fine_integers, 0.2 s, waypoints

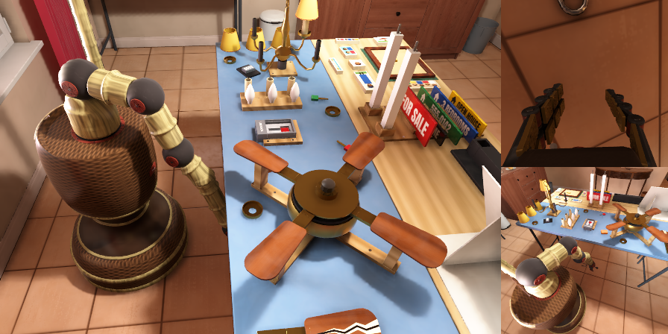R 602 -69 77, 28 -4 -96, 96 3 28, 68. Base. Camera 709 -886 1530, -10 71 -70, 99 15 2
60165,-6869,7708,20207,20753,2519,6752,0,0,0

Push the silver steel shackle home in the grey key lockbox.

61971,4368,6967,18076,22527,3167,6753,-56,-65,3
